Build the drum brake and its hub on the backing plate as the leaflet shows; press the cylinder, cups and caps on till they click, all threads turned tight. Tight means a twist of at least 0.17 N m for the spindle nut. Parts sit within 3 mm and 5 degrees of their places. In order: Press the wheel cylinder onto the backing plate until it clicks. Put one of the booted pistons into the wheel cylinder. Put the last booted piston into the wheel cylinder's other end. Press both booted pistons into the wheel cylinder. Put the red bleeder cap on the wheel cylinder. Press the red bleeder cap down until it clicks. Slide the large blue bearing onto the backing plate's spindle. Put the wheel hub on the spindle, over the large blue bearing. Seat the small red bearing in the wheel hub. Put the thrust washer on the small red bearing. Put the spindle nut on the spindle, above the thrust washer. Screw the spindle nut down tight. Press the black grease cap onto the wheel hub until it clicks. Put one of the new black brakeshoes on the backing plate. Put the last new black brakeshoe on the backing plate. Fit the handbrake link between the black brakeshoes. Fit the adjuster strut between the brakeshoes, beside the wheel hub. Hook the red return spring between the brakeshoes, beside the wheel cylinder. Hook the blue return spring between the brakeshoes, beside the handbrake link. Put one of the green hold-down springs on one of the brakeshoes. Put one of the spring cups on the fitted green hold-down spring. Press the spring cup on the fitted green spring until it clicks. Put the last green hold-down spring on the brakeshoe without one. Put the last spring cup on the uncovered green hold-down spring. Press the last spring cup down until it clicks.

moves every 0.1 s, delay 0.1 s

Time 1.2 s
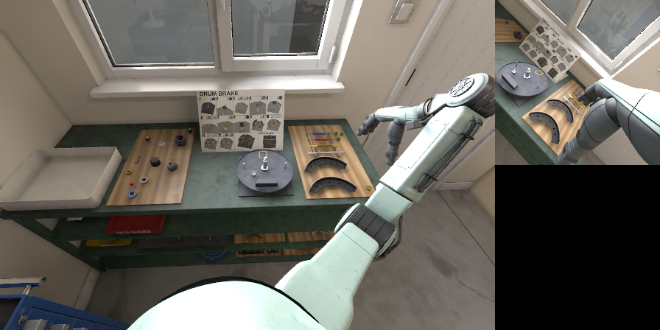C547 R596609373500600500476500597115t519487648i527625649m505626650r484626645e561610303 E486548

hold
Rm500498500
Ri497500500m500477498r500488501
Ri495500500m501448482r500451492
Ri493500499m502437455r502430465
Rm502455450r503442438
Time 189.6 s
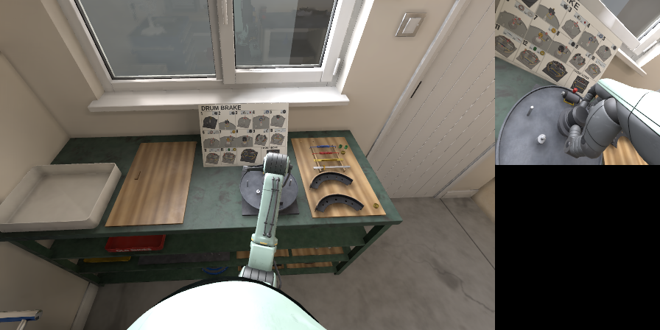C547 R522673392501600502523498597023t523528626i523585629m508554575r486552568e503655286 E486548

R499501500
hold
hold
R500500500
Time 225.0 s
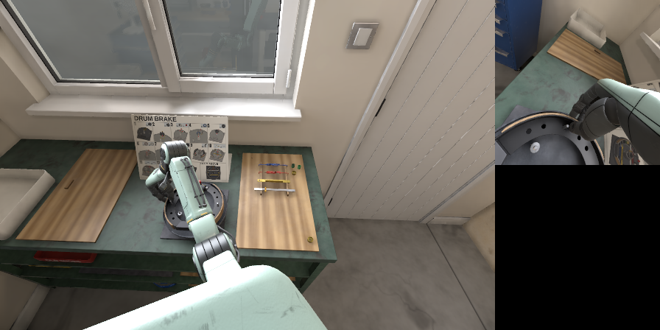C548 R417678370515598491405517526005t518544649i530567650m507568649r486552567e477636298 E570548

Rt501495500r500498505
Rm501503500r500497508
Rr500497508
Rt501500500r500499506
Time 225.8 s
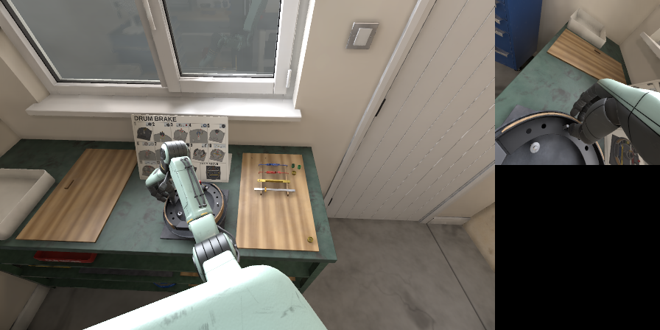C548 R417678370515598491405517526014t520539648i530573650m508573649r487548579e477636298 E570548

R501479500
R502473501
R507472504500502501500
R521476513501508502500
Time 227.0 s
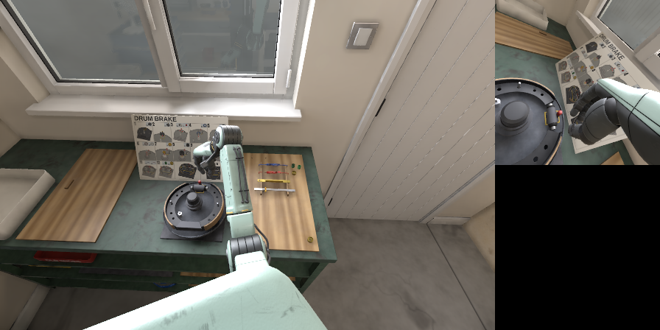C548 R460663392499600496430502571016t520538648i530573650m508574649r487548580e496640300 E570548

R561507512505519502500
R561509510505519502500
R562510508505519501500
R562512506505519501500
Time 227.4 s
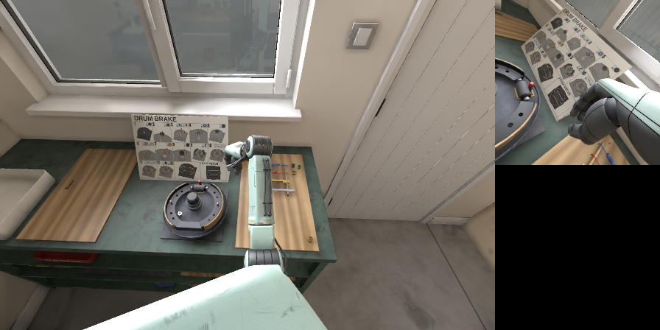C548 R487666398495600504453494588016t520538648i530573650m508574649r487548580e507646294 E570548

R561513503505519501500
R560515499505519500500
R559515497506519499500
R555516495506518499500
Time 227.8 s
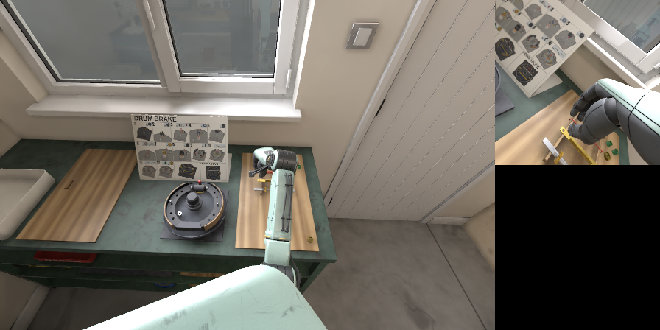C548 R514672399496599513481486597016t520538648i530573650m508574649r487548580e515651285 E570548

R549515494505516499500
R537512495503513499500
R525508496502509499500
R513505498
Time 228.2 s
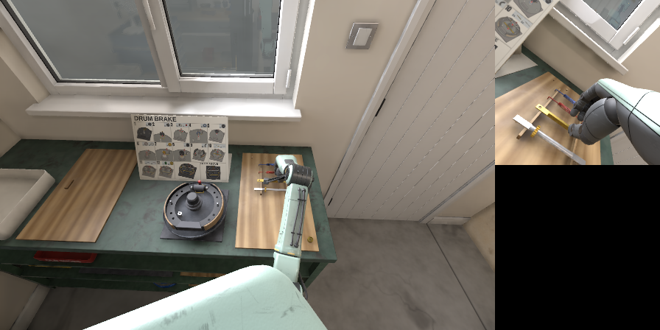C548 R533678397499598520503480598016t520538648i530573650m508574649r487548580e518655277 E570548

R504501500501501499500
hold
R499500500
R499501500
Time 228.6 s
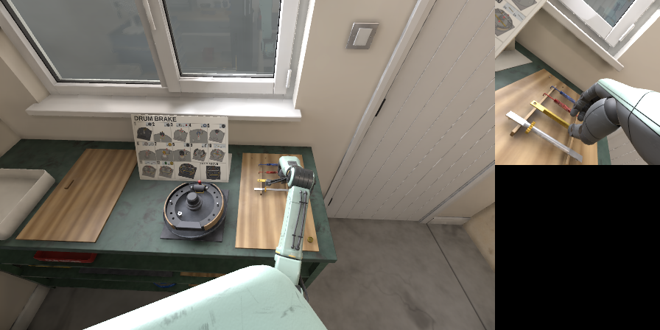C548 R536679397501598521504479598016t520538648i530573650m508574649r487548580e519655276 E570548

R497507501
R495512503
R495515503
R496514503
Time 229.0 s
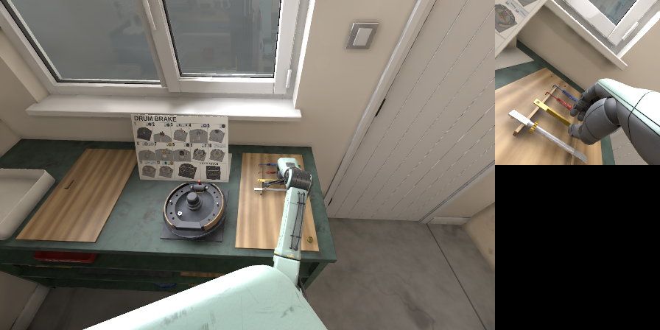C548 R534682398501598521504479598016t520538648i530573650m508574649r487548580e518656275 E570548

R498512502
R499509502
R500505501
R500502500
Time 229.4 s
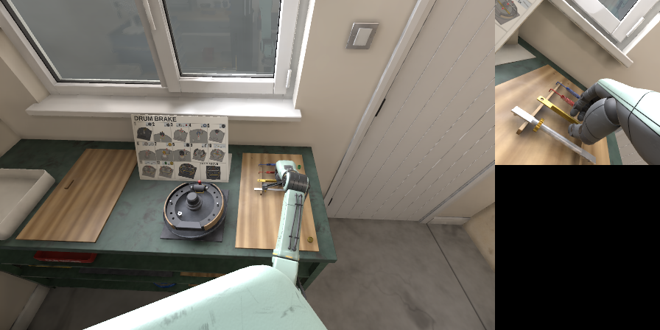C548 R533687399501598521504479598016t520538648i530573650m508574649r487548580e517656275 E570548

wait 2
Rt500501500i500497499m500499500
Rt500504500i500494499m500496500
Ri500495500
Rt500504500i500496500m500496500
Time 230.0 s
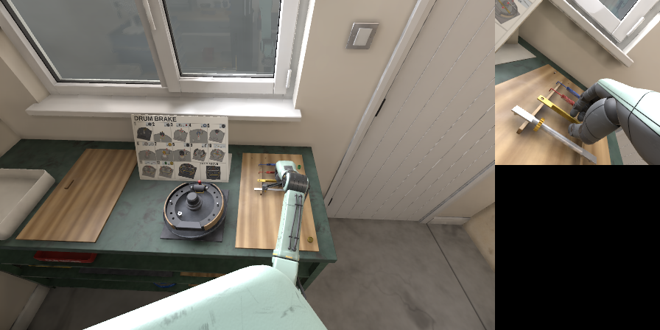C548 R533687399501598521504479598012t520540648i531570650m508573649r487548580e517656275 E570548

Rt500504500i500496500m500496500
Ri500495500m500496500
Rt500504500i500495500m500501500
Rt500504499i499499499m500498499r500500499
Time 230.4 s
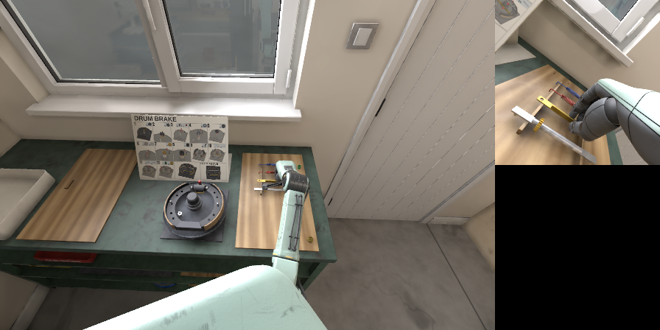C548 R533687399501598521504479598004t520544649i531566650m508569650r487548580e518656275 E570548

Rt500509497i499497498m500496498r500500497
Rt501513495i498495497m499493497r500500496
Rt501511496r500500496
Rt501511496i499492497m499492496r500500497
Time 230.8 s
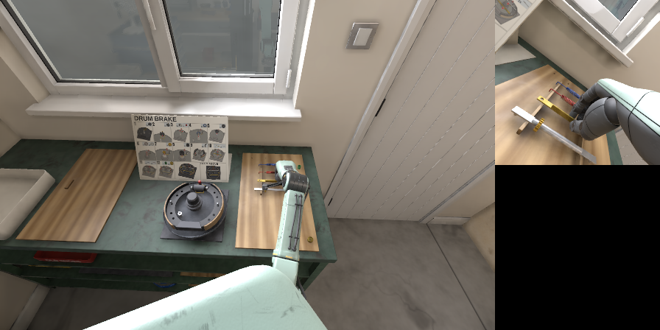C548 R533687399501598521504479598001t520547648i530566650m508569650r487548577e518656275 E570548

Rr500500497
Rr500501497
hold
R500499500r500501497
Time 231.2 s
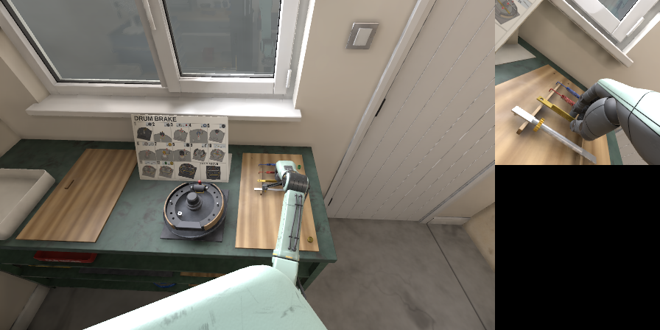C548 R533687399501598521504479598001t520547648i531565650m508569650r487549573e517656275 E570548

R500493500
R500485501t502510497r500501497
R500480501
R499478499
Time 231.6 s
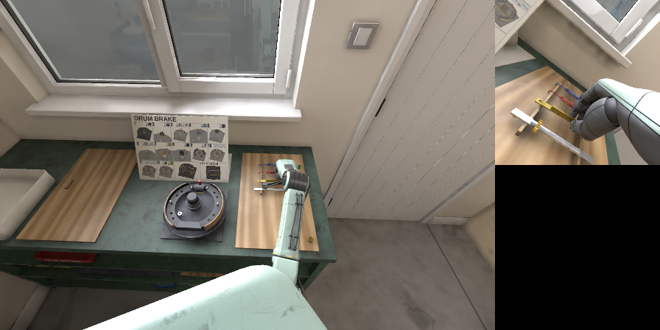C548 R533684399501598521504479598001t519547648i531565650m508569650r487550569e518656275 E570548

R497476497m500491496r500501499
R492474492
R482477481501501500500
R472483469501501501500
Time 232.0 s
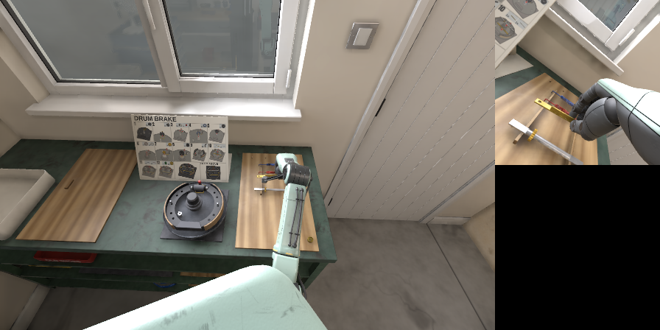C548 R532674397501598521504479598001t519547648i531564649m509569650r486551568e517655276 E570548

R464488461502501501500
R460492457502501501500
R458494455502501501500
R459494456502501501500
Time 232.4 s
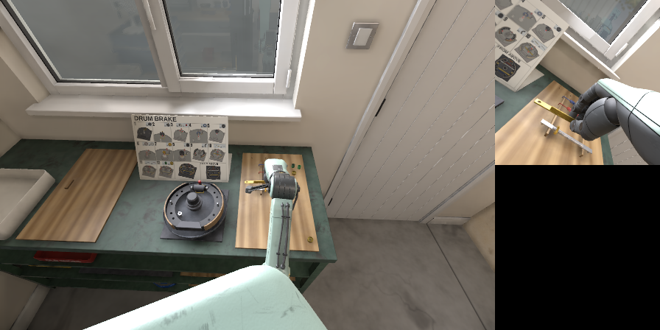C548 R517668381500597525506475597001t519547648i531564649m509569650r486551568e511661263 E570548

R459494456502500501500
R459493456502500502500
R458493456502501502500
R457494459502501501500
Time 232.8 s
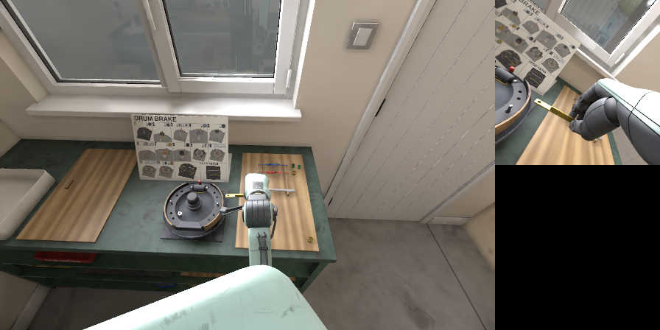C548 R499665362500596529508471595001t519547648i531564649m509569650r486551568e507664244 E570548

R455494468502500501500
R454494478502500502500
R451494488501501502500
R447493498502501501500
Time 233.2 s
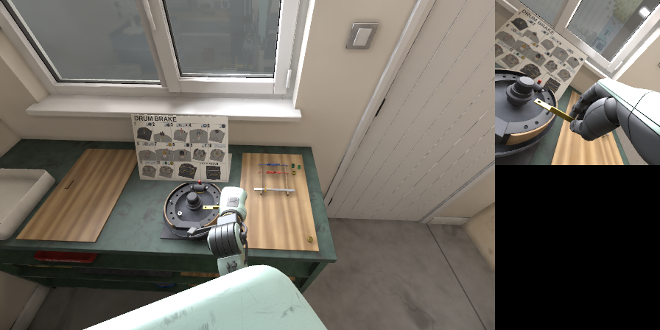C547 R479662348499594533510468594001t519547648i531564649m509569650r486551568e509665234 E570548

R448498504502500501500t503510497i498494498m499490495
R455508506502500501500
R469516505
R486520502
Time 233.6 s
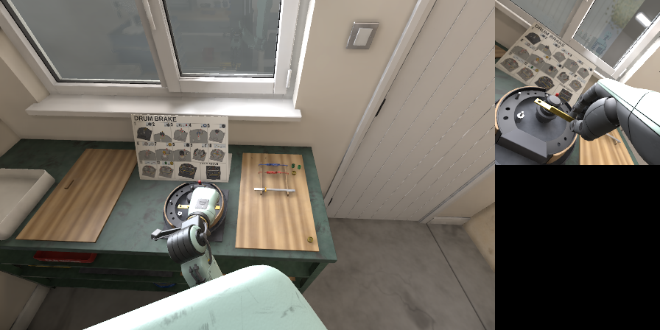C548 R458661349499593536512465593001t520546648i531564650m509569650r486551568e504664241 E570548

R497517500
hold
R500501500
R500500500
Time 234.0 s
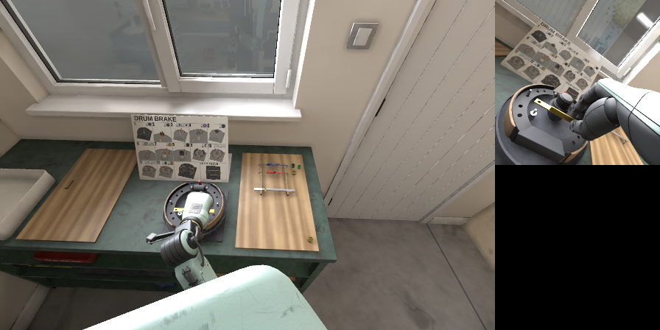C548 R454668350498593536512464593001t520546648i530564650m509569650r486551568e504664240 E570548

hold
R500503500501501500500
R500507501503503498500
R500509502503503497500
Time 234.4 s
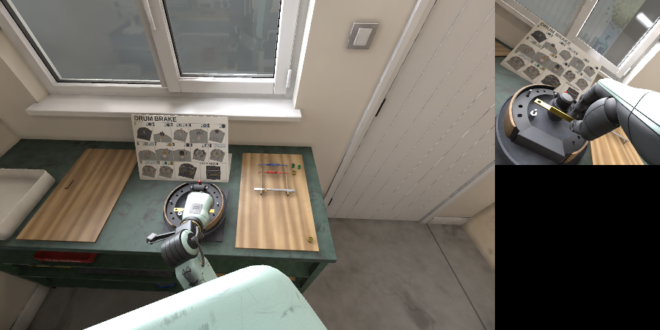C548 R454669350498593537512464592001t520546648i530564650m509569650r486551568e504664240 E570548

R499510501502501498500
R500510501
R500508502501501500500
R500505502
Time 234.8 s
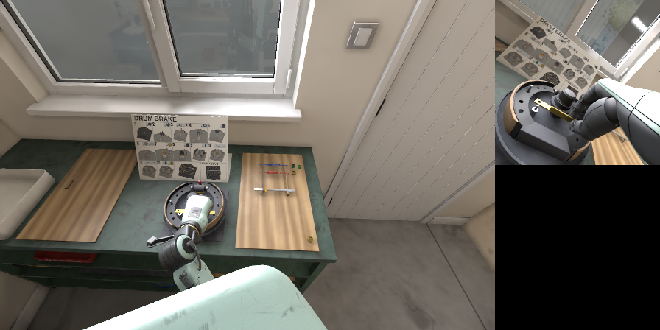C548 R454673350502592540513461591001t520546648i530564650m509569650r486551568e505664239 E570548

hold
hold
hold
R501502500500499500500i499495498m499489494
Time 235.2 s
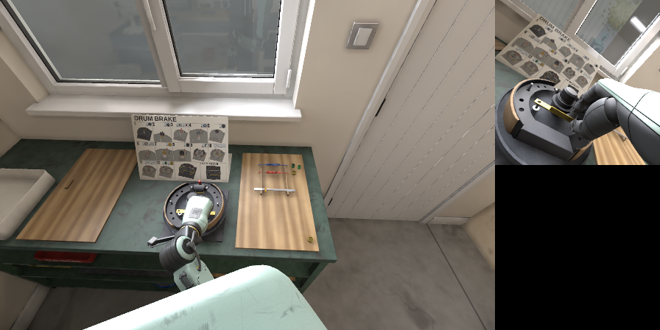C548 R454674351502592540514460591001t520546648i530564650m509569650r486551568e505664239 E570548

R501505500500499501500
R501507499500499501500
R500507499
R500505500
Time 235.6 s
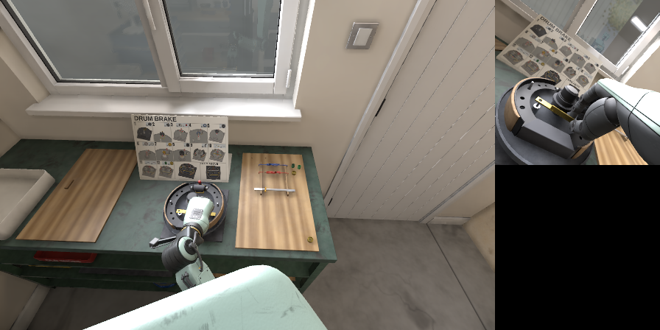C548 R454676351501592540514460591001t520546648i531564650m509569650r486551568e506664238 E570548

hold
hold
hold
Rt501505498i500498499m499494497
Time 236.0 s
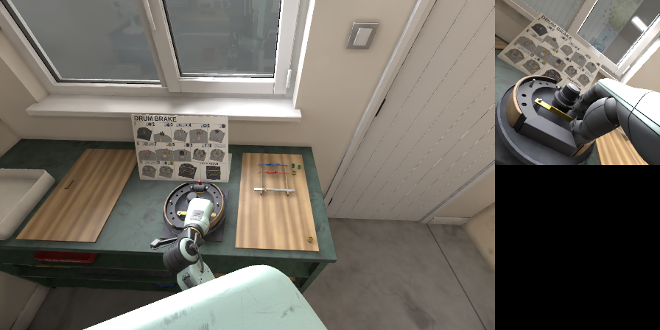C548 R454677351501592540513460591001t520546648i530564649m509569650r486551568e506664237 E570548

Rt499500500i500499500m500500501
Rt500499500i500501500m500501500
hold
Rt501499500i500501500m500502500
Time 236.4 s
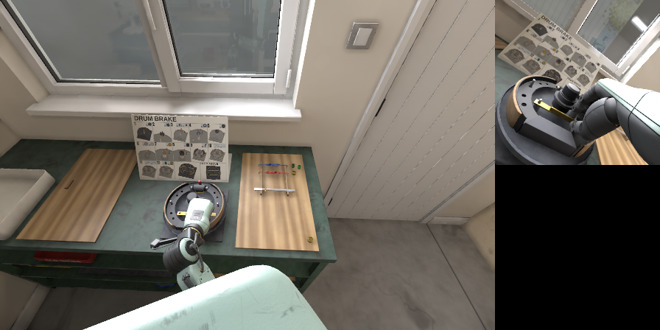C548 R454677351501592540513460591003t520545648i531565650m509569650r486551568e506665237 E570548

Rt500498500i500501500m500502500
Rt500497500i500502500m500502500
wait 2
Rt500498500
Rt500499500
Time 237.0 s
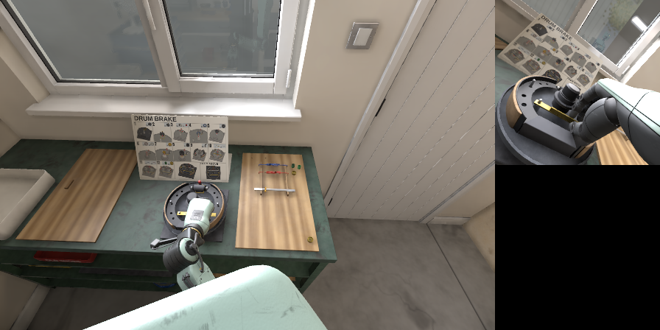C548 R454677351501592540513460591008t520542648i531568650m509572650r486551568e506665237 E570548

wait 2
R500490500t500498501i500502500m500502500
R500481500
R502475501i500504500m500501500r500499503
R506475503498500500500r500498507
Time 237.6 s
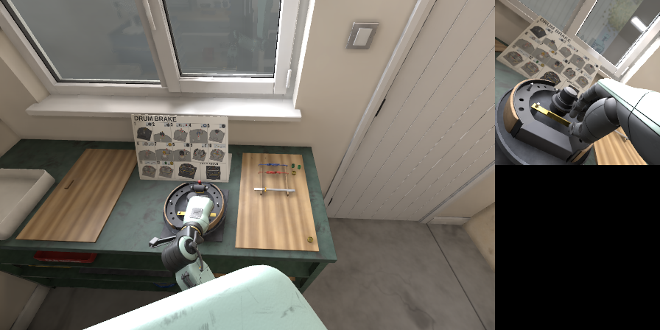C548 R454673351501592540513460591011t520540649i531569650m509573650r486551568e505664238 E570548

R520480510495500500500r500497508
R534489518491499499500i500501500r500499507
R543499523489499499500i500501500m499500500r500500505
R546506525489499500500r500500503
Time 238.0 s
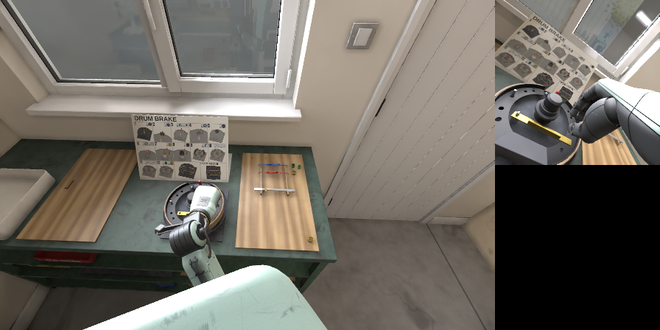C547 R463665355501594533513467594013t520540649i531572650m509573650r487548576e503664244 E570548

R548509525488499500500
R550510526488499499500
R551510527488499499500
R552510528487499499500
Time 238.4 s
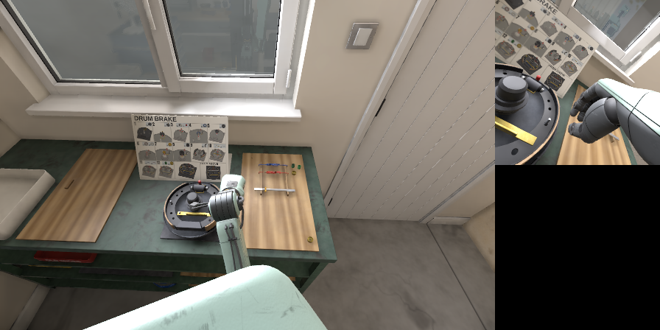C548 R484669365500599515510485598014t520540649i531573650m508573650r487548579e503662256 E570548

R553511528486499499500r500500501
R553511528487499499500
R553511528487499499500
R553511528487499498500
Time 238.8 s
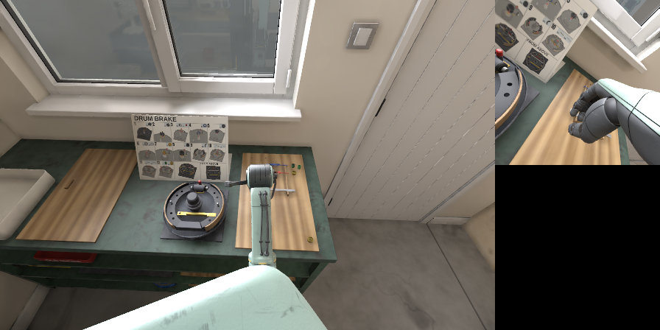C548 R507674377501600494508506599014t520540649i531573650m508573650r487548580e508657274 E570548

R550510526488499498500
R545509524490499498500
R536508519492499499500
R526506514494499499500
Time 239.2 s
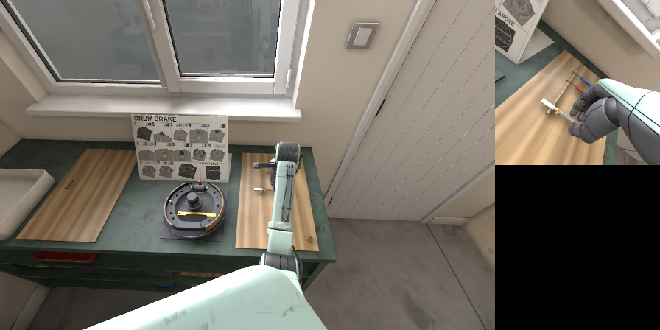C548 R529679387502597475506525597014t520540649i531573650m508573650r487548580e518646293 E570548

R515503508497500499500
hold
R500500500
hold
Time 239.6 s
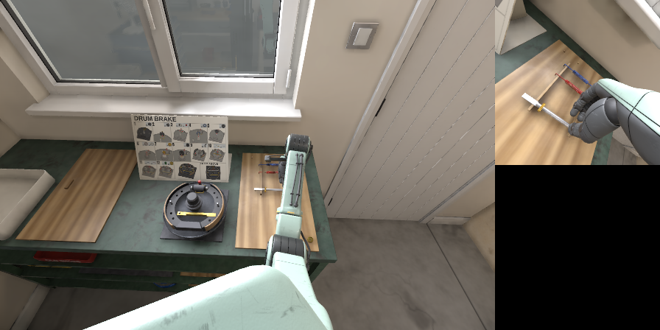C548 R537681391503595468506531595014t520540649i531573650m508573650r487548580e521641299 E570548

R500500500
R499504499
R496511497
R495514496
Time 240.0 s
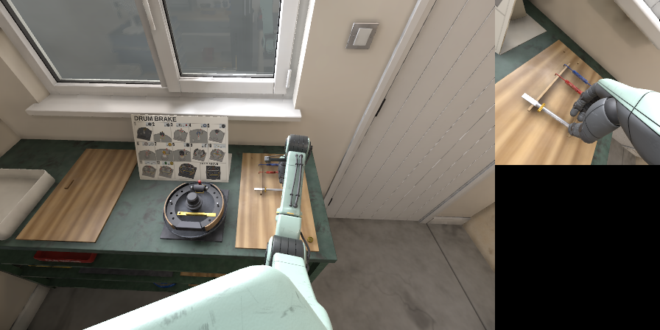C548 R537681391503595469506531595014t520540649i531573650m508573650r487548580e521641299 E570548

R496514496
R498512497
R499511496
R500507497
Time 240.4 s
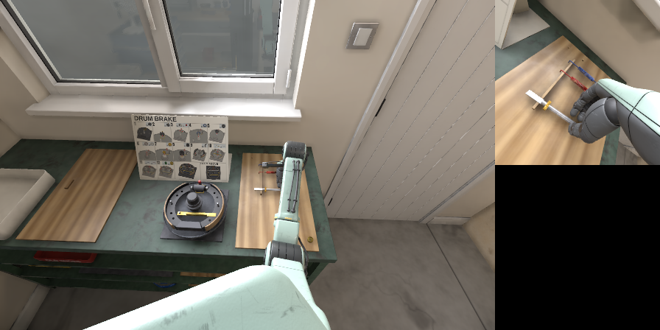C548 R535687389503595469506531595014t520540649i531573650m508573650r487548580e520643296 E570548

hold
hold
R500500500m500499500
Rt500504500i500497500m500495500
Rt500505500i500496500m500494500
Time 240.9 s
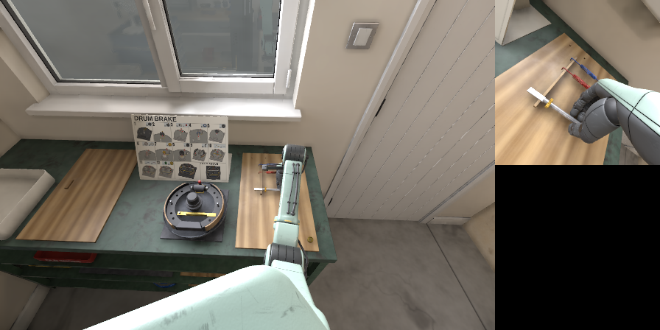C548 R535689389503595469506531595013t520540649i531573650m508573650r487548580e520644295 E570548

Rt499505500i500495500m500494499
Rt499500500i500495500m500499499
Rt500502499i500499500m500498499
Rt501513496i499496498m500494497r500500498
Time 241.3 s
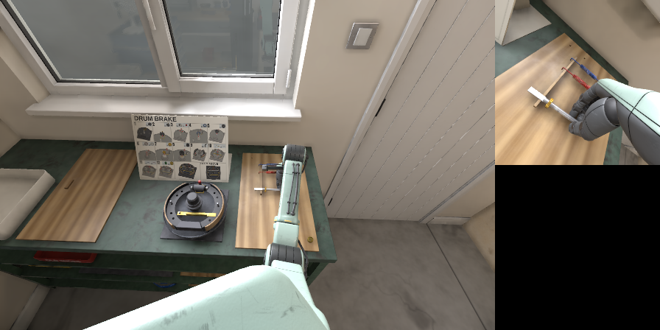C548 R535689389503595469506531595007t519542649i531568650m508569650r487548580e520644295 E570548

Rt502524491i498492496m499489495r500500496
Rt503530488i497488495m499486494
Rt503528489r500500496
Rt503527489i498487495r500500497
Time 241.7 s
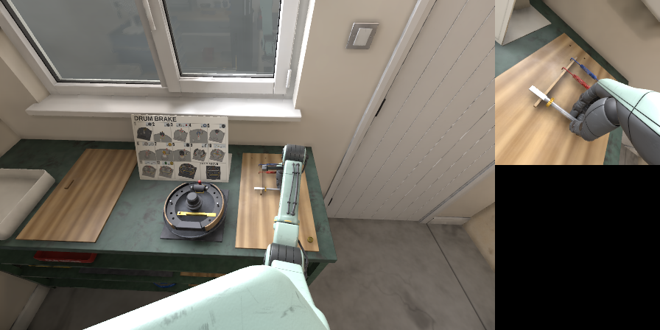C548 R535689389503595469506531595004t520545648i530568650m508568650r487548576e520644295 E570548

Rr500500497
Rr500501497
hold
R500495500m499486493r500501497
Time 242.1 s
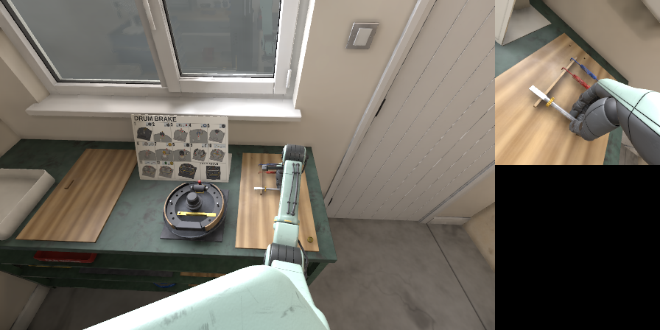C548 R535689389503595469506531595003t520545648i531568650m508568650r487549572e520644295 E570548

R500487500
R500481500r500501497
R500480500
R498478499
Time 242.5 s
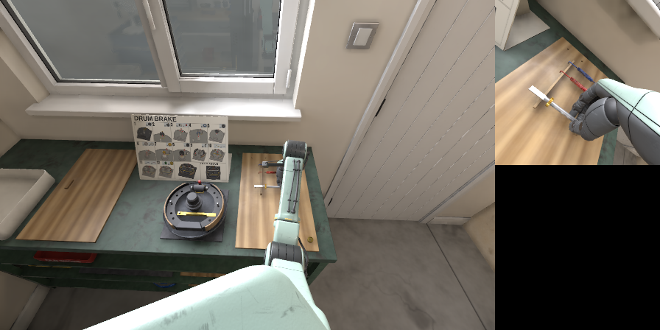C548 R535683389503595469506530595003t520545648i531568650m509568650r487550569e520643296 E570548

R495475499r500501499
R484474497500500500500
R469474494501499500500
R457477491502499501500
